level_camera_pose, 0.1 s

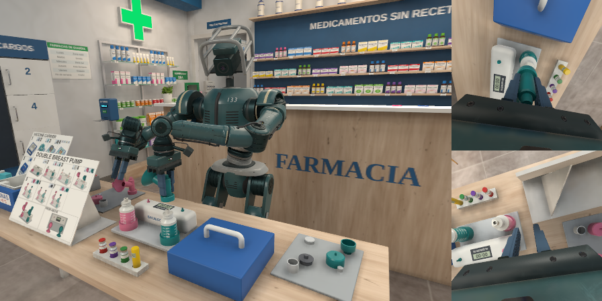R -427 331 1003, -23 90 -37, -85 0 52, 28. L -198 324 829, 0 100 0, -49 0 -87, 27. Base. Camera 522, 0 23 97, 100 2 0
R393583501477590463415500552028 L451581457500600500451500413027 B500500500

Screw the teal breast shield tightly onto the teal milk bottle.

L445583457500600499474499403000
